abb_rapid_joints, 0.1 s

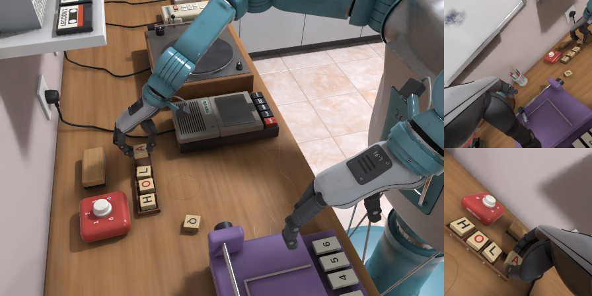R joints 109 37 -114 80 -115 46 -121, 685 -235 54, 0 0 -100, 100 0 0, 28, tips 15 25 124, 21 67 125, 4 68 125. L joints 124 57 -77 136 83 -96 77, 439 200 276, 0 0 -100, -100 0 0, 96, tips 15 12 123, 21 -106 124, 4 -106 125. Torso joints 191. Camera 642 449 704, -16 -69 -70, -97 24 -1
T_ROB_R: MoveAbsJ [109.1,36.6,-114.3,79.5,-114.6,45.6,-121.0], vmax, fine, tool0;
T_ROB_R: g_MoveTo 27.7;
T_ROB_R: Set_thumb [15.3,24.8,124.2];
T_ROB_R: Set_index [21.4,67.2,125.1];
T_ROB_R: Set_middle [4.0,67.8,125.0];
T_ROB_L: MoveAbsJ [123.9,57.2,-76.8,135.7,82.9,-95.8,77.2], vmax, fine, tool0;
T_ROB_L: g_MoveTo 96.0;
T_ROB_L: Set_thumb [15.2,12.0,123.1];
T_ROB_L: Set_index [21.2,-105.7,124.2];
T_ROB_L: Set_middle [4.1,-106.2,125.3];
Set_torso [190.5];

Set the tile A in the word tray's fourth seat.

T_ROB_R: MoveAbsJ [109.0,36.8,-114.3,79.5,-114.7,45.3,-121.0], vmax, fine, tool0;
T_ROB_R: g_MoveTo 13.1;
T_ROB_R: Set_thumb [16.1,34.4,122.2];
T_ROB_R: Set_index [21.1,60.7,123.5];
T_ROB_R: Set_middle [4.0,64.5,124.0];
